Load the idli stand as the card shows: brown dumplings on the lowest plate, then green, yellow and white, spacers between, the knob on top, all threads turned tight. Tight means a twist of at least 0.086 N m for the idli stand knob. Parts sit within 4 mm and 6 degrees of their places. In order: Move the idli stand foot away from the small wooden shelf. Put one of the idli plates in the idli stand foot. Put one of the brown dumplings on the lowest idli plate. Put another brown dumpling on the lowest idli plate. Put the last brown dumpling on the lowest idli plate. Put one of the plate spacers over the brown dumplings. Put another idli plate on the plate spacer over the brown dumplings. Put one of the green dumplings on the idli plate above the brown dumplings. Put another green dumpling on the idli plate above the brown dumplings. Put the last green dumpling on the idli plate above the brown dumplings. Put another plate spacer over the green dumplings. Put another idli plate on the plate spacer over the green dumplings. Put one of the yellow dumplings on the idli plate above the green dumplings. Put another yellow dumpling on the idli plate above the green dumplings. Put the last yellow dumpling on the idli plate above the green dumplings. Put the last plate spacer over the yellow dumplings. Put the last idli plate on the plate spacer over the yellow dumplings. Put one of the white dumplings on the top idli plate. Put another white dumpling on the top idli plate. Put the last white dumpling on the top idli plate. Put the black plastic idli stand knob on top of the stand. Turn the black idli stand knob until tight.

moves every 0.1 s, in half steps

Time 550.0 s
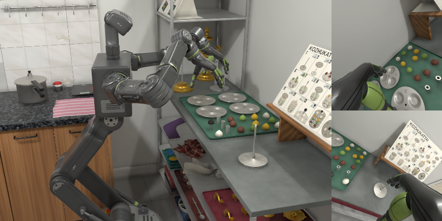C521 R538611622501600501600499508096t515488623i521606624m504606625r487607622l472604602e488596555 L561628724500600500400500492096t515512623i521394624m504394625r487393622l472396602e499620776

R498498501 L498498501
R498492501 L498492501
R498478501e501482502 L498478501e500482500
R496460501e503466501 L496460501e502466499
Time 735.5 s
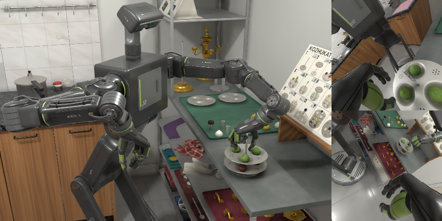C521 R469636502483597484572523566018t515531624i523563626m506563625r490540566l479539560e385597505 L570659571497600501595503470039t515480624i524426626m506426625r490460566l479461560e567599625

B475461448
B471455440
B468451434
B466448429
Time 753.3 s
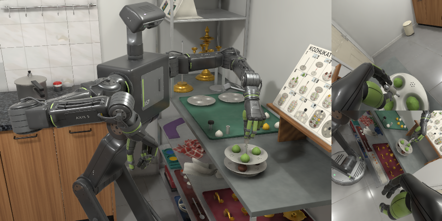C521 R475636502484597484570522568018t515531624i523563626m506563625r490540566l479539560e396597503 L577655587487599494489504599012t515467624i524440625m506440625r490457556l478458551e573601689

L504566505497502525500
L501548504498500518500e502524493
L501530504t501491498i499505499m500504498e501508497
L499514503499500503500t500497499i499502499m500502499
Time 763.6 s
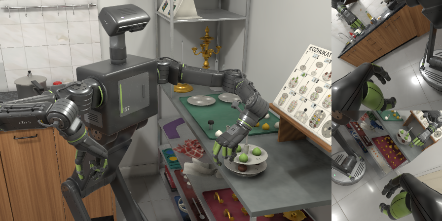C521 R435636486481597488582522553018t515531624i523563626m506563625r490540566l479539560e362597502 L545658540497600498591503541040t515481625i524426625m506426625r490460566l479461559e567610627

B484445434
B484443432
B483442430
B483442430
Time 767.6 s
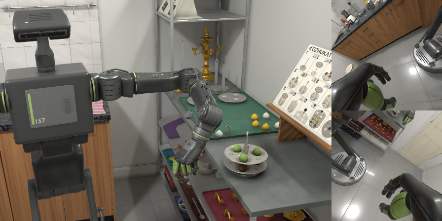C521 R324636482478597498597522508018t515531624i523563626m506563625r490540566l479539560e263597532 L516662530512599504584487552040t515481625i524426625m506426625r490460566l479461559e520602608

L537506601502474499500
Re499500498 L527506599502476499500e463502594
L520506591502476499500e459506587
L512506581500478500500e459506576
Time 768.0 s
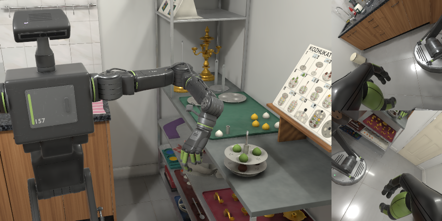C521 R324636482478597498597522508018t515531624i523563626m506563625r490540566l479539560e263597532 L522664550512599507573486567040t515481625i524426625m506426625r490460566l479461559e513602628

L505508573501482502500e457504566
L500506562501484502500
L501504551500486500500
L499504541500488500500
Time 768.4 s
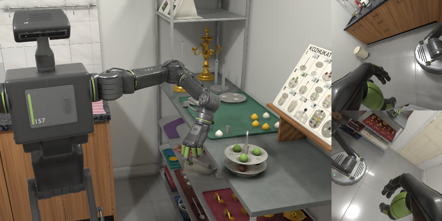C521 R324636482478597498597522508018t515531624i523563626m506563625r490540566l479539560e263597532 L522666563511599508565487575040t515481625i524426625m506426625r490460566l479461559e504603640

L496504529498492501500
L496502519501496502500
L499500509501498502500
L501498502500498500500
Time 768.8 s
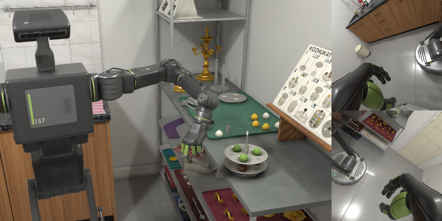C521 R324636482478597498597522508018t515531624i523563626m506563625r490540566l479539560e263597532 L522666567510599508563488577040t515481625i524426625m506426625r490460566l479461559e501603644

hold
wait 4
L499500496
hold
hold
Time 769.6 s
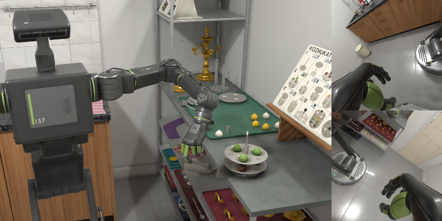C521 R324636482478597498597522508018t515531624i523563626m506563625r490540566l479539560e263597532 L522666566510599508562488577040t515481625i524426625m506426625r490460566l479461559e501603644

hold
B500502502
B501507509
B502514519
B502523531
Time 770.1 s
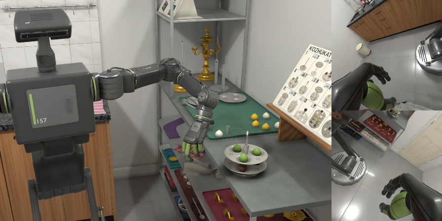C521 R328637481478598497597522511018t515531624i523563626m506563625r490540566l479539560e267597530 L524666571510599508560487579040t515481625i524426625m506426625r490460566l479461559e502603648

B503531541
B503538551
B504544558
B504550566
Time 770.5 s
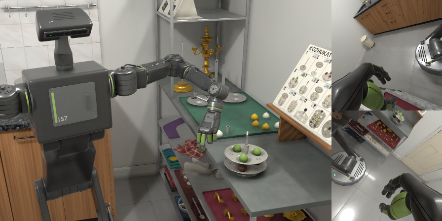C521 R359636478479598494594522525018t515531624i523563626m506563625r490540566l479539560e291597517 L540666595509599510548488587040t515481625i524426625m506426625r490460566l479461559e506603668

B503553571
B503557577
B503559579
B503560580
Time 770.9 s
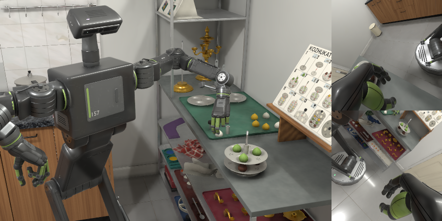C521 R405636482480597490586522545018t515531624i523563626m506563625r490540566l479539560e330597505 L555666636506599511528488595040t515481625i524426625m506426625r490460566l479461559e506603700

B503560580
B504557577
B504555575
B503551568
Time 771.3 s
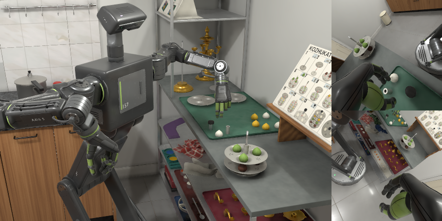C521 R447636495483597486575523562018t515531624i523563626m506563625r490540566l479539560e373597502 L561666677504599512507488599040t515481625i524426625m506426625r490460566l479461559e498603733

B503547561
B503541555
B503534546
B503526536
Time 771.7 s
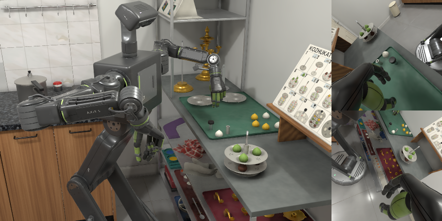C521 R479636513486597482563523574018t515531624i523563626m506563625r490540566l479539560e403597506 L560666713501599512490488599040t515481625i524426625m506426625r490460566l479461559e489603755

B502518524
B501510514
hold
hold
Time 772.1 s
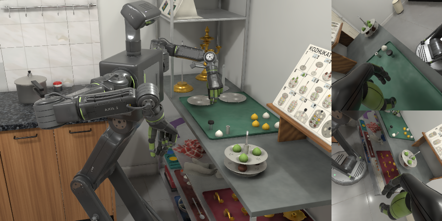C521 R489636521487597482558523578018t515531624i523563626m506563625r490540566l479539560e411597508 L557666725501599512483488598040t515481625i524426625m506426625r490460566l479461559e485602760

hold
hold
hold
L503500501
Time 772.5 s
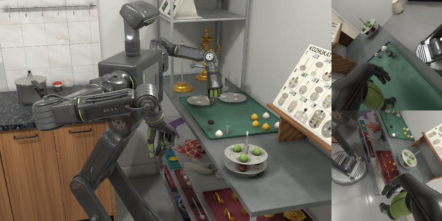C521 R489636520487597482558522578018t515531624i523563626m506563625r490540566l479539560e411597508 L557666724501599513484488598040t515481625i524426625m506426625r490460566l479461559e485603760

hold
hold
hold
L510504487500498500500t500494500i500505500m500504500
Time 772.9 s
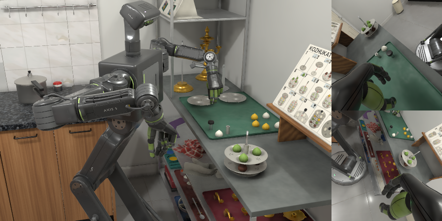C521 R489636520487597482558522578018t515531624i523563626m506563625r490540566l479539560e411597508 L557666724501599513483488598040t515481625i524426625m506426625r490460566l479461559e485603760

L517510483503496501500
L509520507503494503500i500505500m500504500
L498528539503496503500t500499500i500501500m501500500
L484526560503508501500t500495499i499503500m500502500r500499499l500500499
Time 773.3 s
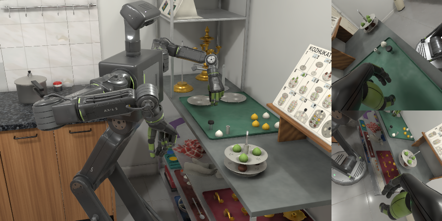C521 R489636520487597482558522578018t515531624i523563626m506563625r490540566l479539560e411597508 L559671728499599515481485597030t516476625i524431625m506430625r490460566l479461559e488602760

L477520567503524501500t499498500i500502500m500503500r500500501l500500501
L471520574503532501500t500496499i500503500m500502500r499500500l500500499
L466520579503534501500t500501500i500501500m500499500r500500501l500500501
L465520587503532501500t500501500i500499500m500501500
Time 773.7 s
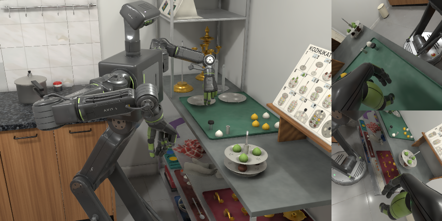C521 R489636520487597482558522578018t515531624i523563626m506563625r490540566l479539560e411597508 L553675742501599516501484599025t515472624i524434625m506432625r490460566l479461559e485602760

L465518587503528501500i500499500m500501500
L465516582503524501500e493508498
L469514574503520501500
L477510556503516501500
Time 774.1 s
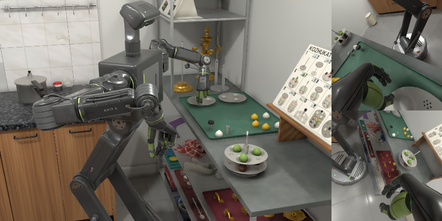C521 R489636520487597482558522578018t515531624i523563626m506563625r490540566l479539560e411597508 L545679762504599517520483596026t515474624i524433626m506433625r490460566l479461560e484603760

L484506536501510502500
L493502516
hold
L501498497502500499500
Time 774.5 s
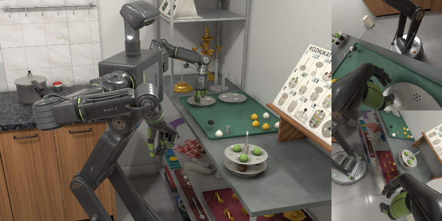C521 R489636520487597482558522578018t515531624i523563626m506563625r490540566l479539560e411597508 L543680765504599516523483596026t515474624i524433626m506433625r490460566l479461560e485603760

hold
hold
L502500499
L502504499500502500500
